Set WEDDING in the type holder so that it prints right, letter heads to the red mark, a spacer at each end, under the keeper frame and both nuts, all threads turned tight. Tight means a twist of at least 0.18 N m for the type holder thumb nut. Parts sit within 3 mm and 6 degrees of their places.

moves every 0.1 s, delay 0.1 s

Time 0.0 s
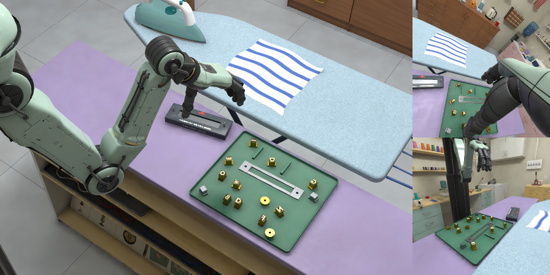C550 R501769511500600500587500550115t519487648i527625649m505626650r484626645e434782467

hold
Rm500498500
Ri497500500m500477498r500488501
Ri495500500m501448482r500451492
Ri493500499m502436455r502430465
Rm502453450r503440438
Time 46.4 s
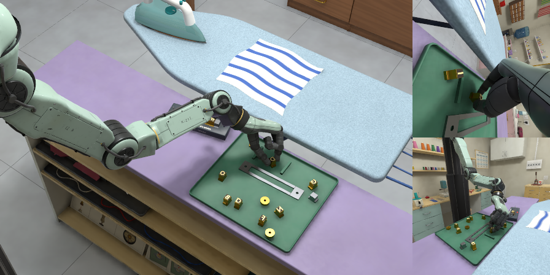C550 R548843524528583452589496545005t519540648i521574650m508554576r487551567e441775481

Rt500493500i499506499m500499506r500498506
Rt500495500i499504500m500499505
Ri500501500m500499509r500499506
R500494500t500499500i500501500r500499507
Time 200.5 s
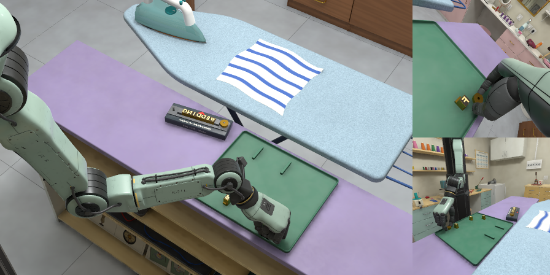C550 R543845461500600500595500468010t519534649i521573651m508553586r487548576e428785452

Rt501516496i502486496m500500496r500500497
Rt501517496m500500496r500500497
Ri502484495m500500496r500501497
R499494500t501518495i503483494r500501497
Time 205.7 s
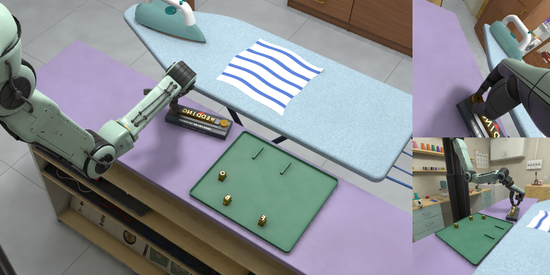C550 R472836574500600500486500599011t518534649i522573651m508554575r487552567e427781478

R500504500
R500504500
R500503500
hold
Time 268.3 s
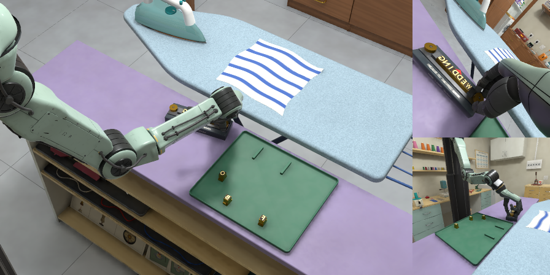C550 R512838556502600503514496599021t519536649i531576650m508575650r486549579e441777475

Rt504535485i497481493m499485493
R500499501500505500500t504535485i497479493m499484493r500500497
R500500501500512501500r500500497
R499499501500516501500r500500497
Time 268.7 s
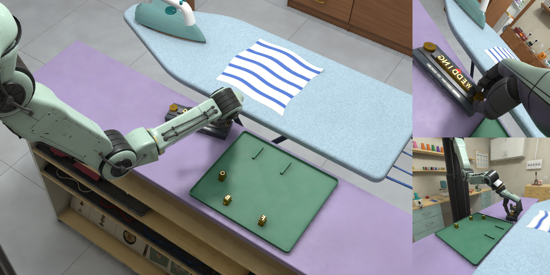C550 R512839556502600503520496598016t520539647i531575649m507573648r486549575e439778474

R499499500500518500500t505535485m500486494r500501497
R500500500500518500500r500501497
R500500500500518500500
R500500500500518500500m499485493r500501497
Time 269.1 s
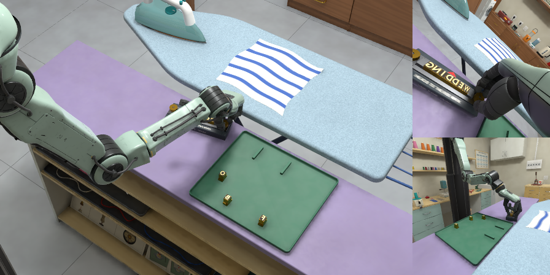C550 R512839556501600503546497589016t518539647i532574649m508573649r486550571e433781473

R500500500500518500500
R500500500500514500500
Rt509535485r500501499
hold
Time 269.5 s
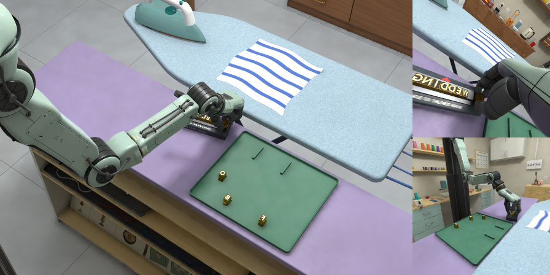C550 R512839556502600503564497577015t516539647i532573649m507574649r486551568e430782472

R501499500
R501499500500501500500
R501500500500506500500
R501500500500513500500
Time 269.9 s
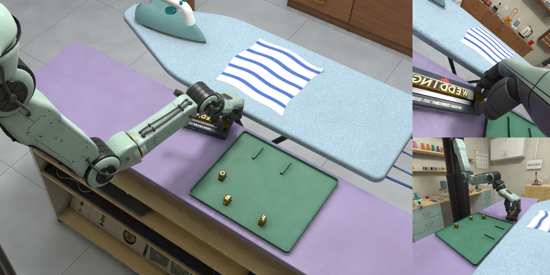C550 R512839556502600503565497576016t517539647i532573649m507574649r486552568e430782472

R501500500500517500500
R501500500500518500500t511536485m500484493
R501499500501514500500
Ri495480492m500487494
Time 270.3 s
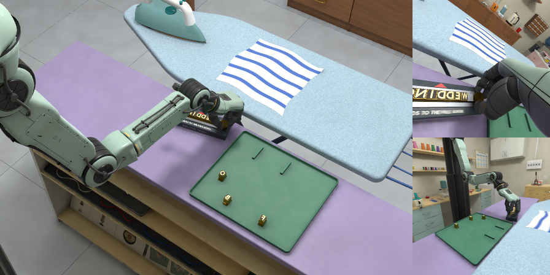C550 R512839556502600503581497558014t517539647i532573650m508572648r486552568e427782473

R501499501500502500500
hold
Rt511534486i496481492m499488494
Rt506517495i498491497m500494498
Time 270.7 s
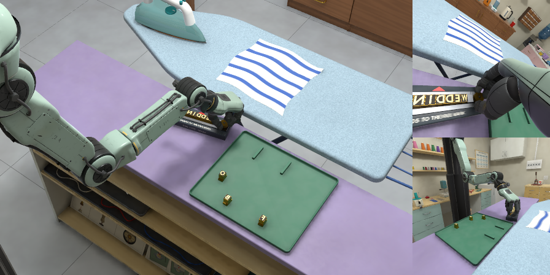C550 R512839556502600503583497555015t517539648i531574650m507572648r486552568e427782473

Rt500500499i501500500m501500500
Rt500499500m501501500
R500500501i500501500
Rt501501500i499501500m500501500
Rt501500500i499502500m500502500
Rt501496500i499506500m500506500r500499501
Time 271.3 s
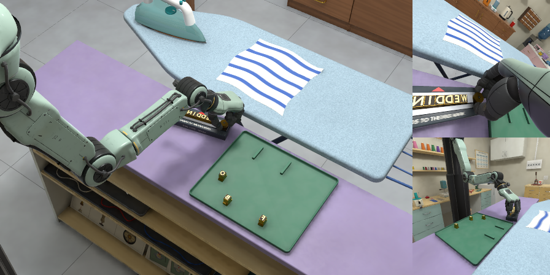C550 R512839556502600503583497555020t516536648i531576650m508574649r486552568e428782473

Rt503492500i499509499m500511500r500498506
Ri500506500m500511501r500497508
Rt502497500m500504501r500498508
R500500500500493500500t501500501r500499506
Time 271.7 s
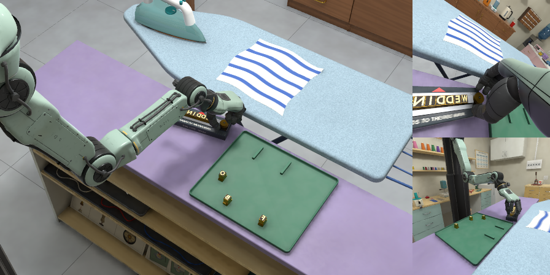C550 R512839556502600503583497555037t519529648i531584650m508585649r487548576e428782473

R500500500499482500500
R501500499499476499500r500500502
R500500499500474499500r500500501
R500500499500473500500
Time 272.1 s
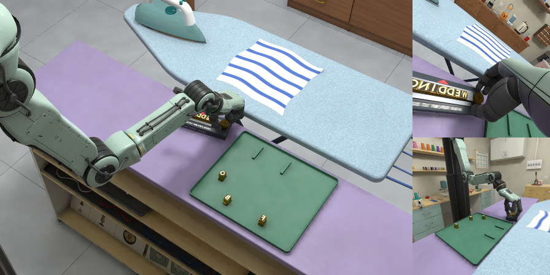C550 R512839556502600502561497579035t519529649i531583650m508583650r487548579e431782472

R500500500500473500500
R500500500500472500500
R500500500499471500500
R501499500500479500500
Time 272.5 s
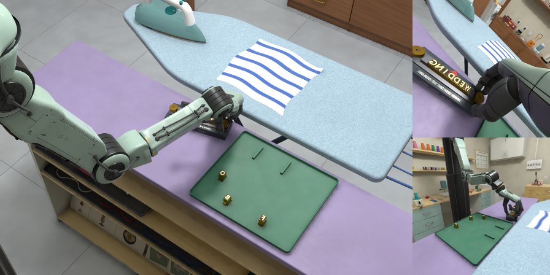C550 R512839556502600502522497598035t519529649i531583650m508583650r487548579e439778474

R500500500500491500500
R499500499
Rt500501500
Rt500505500i500496500m500496500
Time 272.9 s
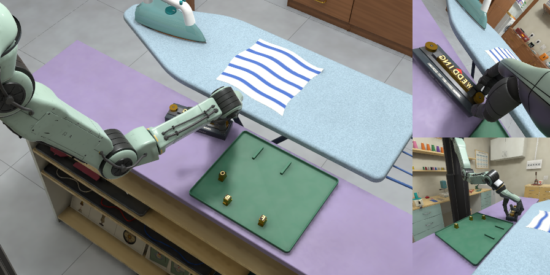C550 R512838556502600503514497599035t519529649i531583650m508583650r487548579e441777475

Rt500508500i500493500m500493500
Rt500510500i500490500m500490500
Rt500510500i500489500m500489500
Rt501504498i499498499m500499499
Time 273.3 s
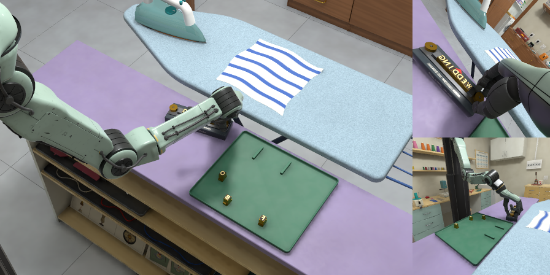C550 R512838556502600503514497599020t519537650i532576651m508575650r487548579e441777475

Rt502520493i498492497m499494496r500501497
Rt504533485i497486493m499488492r500500496
Rt504536484i497483493m499485492
R500500501500505500500i497482493r500500497
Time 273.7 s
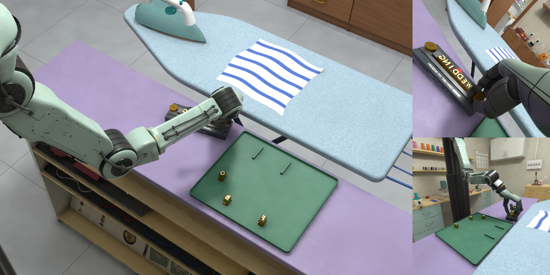C550 R513839556502600503515497599016t521540648i530576649m507573648r487548576e441777475

R499499502500513501500t502535485i497480493m500485494r500500497
R499499502501517500500m500486495r500500497
R500499502501518500500r500501497
R500499501500518500500t506535484i498483494r500501497
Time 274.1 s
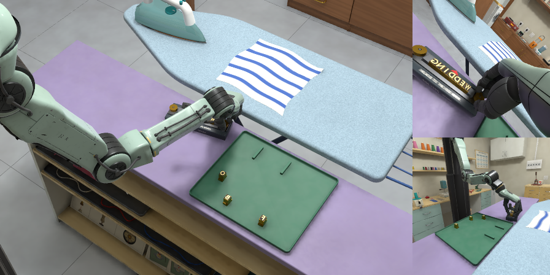C550 R512839556502600503537497593015t516540648i530574649m508574648r487549572e436780473

R501499501500518500500
R501499501501519500500t509535485m500484493r500501497
R501499501501519500500
R502499501500513500500t512535485r500501498
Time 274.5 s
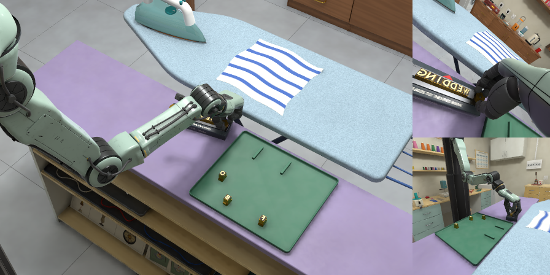C550 R512839556502600503561497579014t513541647i532572649m508575649r486550569e431782472

hold
hold
R502499500500509500500t514535484m498483492r500501499
R502499500500516500500
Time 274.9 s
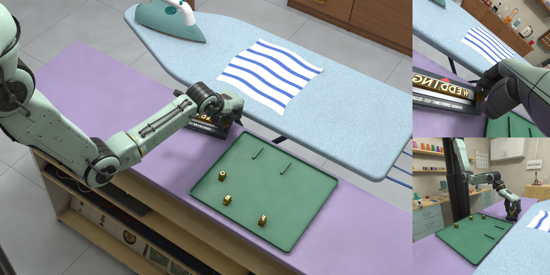C550 R512839556501600503568497573013t513541647i532572648m508574649r486551568e430782472

R502499500501519500500
R502499500501518500500t515535484
R502499500500511500500
hold
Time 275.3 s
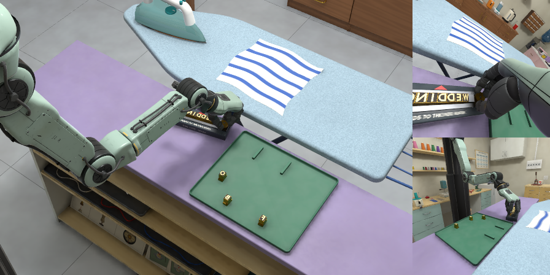C550 R512839556502600503582497557013t513541647i532572649m507574649r486552567e427782473

R503499500500502500500t517535484i496485494
hold
hold
Rt513527490i497488496m500487495
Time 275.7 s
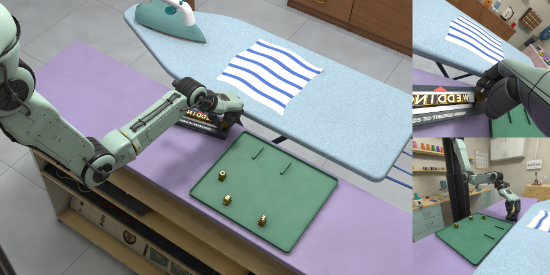C550 R512839556502600503583497556013t514541647i532572649m507574649r486552567e427782473

Rt505510498i499496499m500495499
Rt499500500i500501500m500501500
R502499500t499500500
Rt500500499m500501500
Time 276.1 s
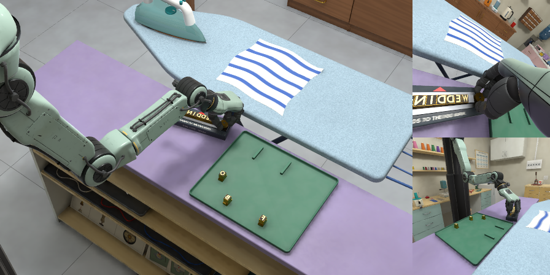C550 R512839556502600503583497556017t513538648i533574649m507575649r486552567e428782473

Ri500501500m500501500
Rt501499499i500503500m500503500
Rt503493500i500508500m500507500r500499504
Rt505490501i498510501m501508501r500499506
Rt505492501i498506501m501505501r500499506
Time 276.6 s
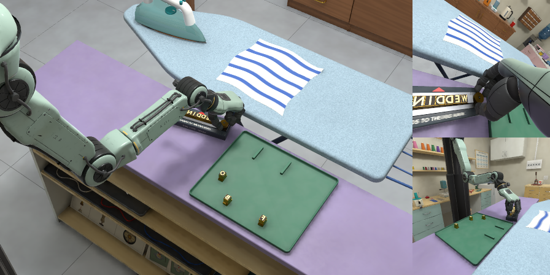C550 R512838556502600503583497555027t515534647i533580649m507580649r486551569e428782473

R500500500500498500500t503497501r500499507
R500500500499489500500i499499500r500499506
R500500500499479499500r500498505
R500500500500475499500
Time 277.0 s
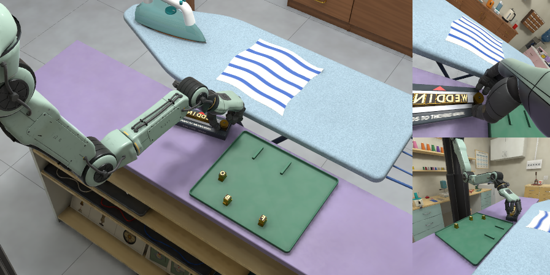C550 R512838556502600502576497565036t519528649i531583650m508583650r487549578e429782473

R500501499500474500500
R500500499500473500500
R500500500500472500500
R500500500500471500500
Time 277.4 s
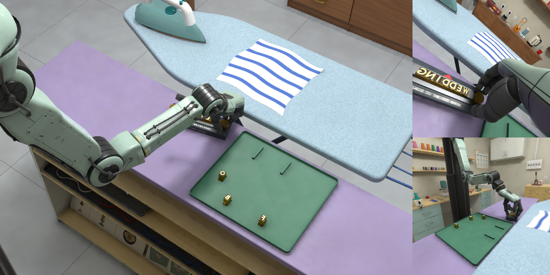C550 R512839556502600503544497590036t519528649i530583650m508583650r487548579e435780473

R500500500500473500500
R500500500500484500500
hold
hold
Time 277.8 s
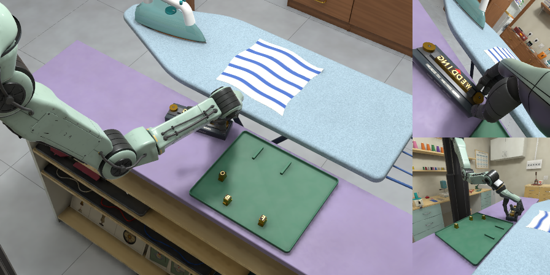C550 R512839556502600503514497599036t519528649i530583650m508583650r487548579e441777475

Rt501502500i500498500m500498500
R500500500500500500500t501506500i500495500m500494500
R500500500t500509500i500492500m500491500
Rt500510500i500490500m500490500
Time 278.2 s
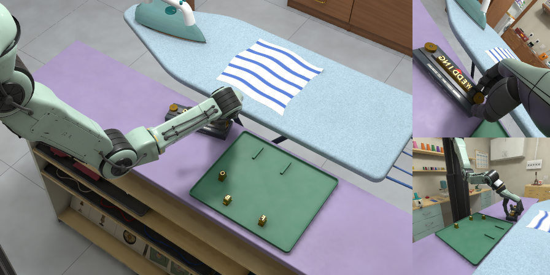C550 R512839556502600503514497599029t520532649i530580650m508580650r487548579e441777475

Rt500510500i500490500m500495500
Rt500498500i500501500
Rt502515495i499492497m500493497r500500499
Rt503529488i498485494m499487493r500500496
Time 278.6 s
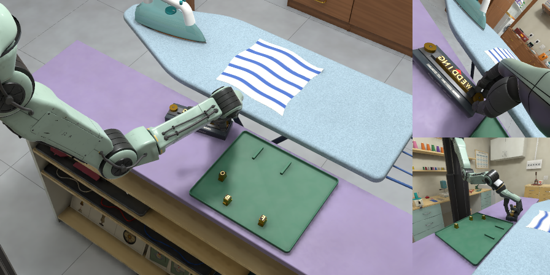C550 R512838556502600503515496599021t519535649i531576651m508574650r487548579e441777475

R500500499500502500500t505538483i497480492m499482491
R499500500500508500500t505537484r500500496
R499500500500515500500t505537484i496479492m499482492r500500497
R499499500500518501500r500500497
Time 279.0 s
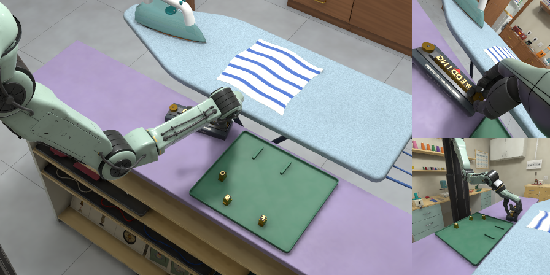C550 R513839556502600503523497597016t518539648i531574650m508573649r487548575e438778474

R500499500500518501500r500501497
R500500500500518500500
R500499500500519500500t511537484i498482493m499480490r500501497
R501499499500519500500t513536484i498484494r500501497
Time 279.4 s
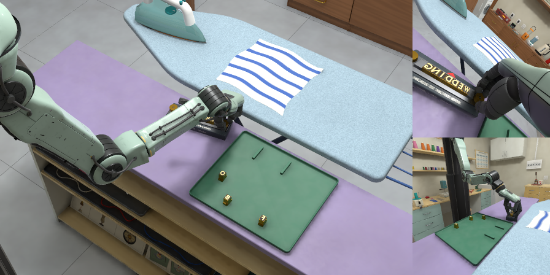C550 R512839557502600503548497587015t512539648i530572649m508574650r487549571e433781473

R500500500501519500500
R499499501501519500500t514534486i496483494m499485493r500501498
R499499501500518500500
R500499501500518501500t516532487r500502499
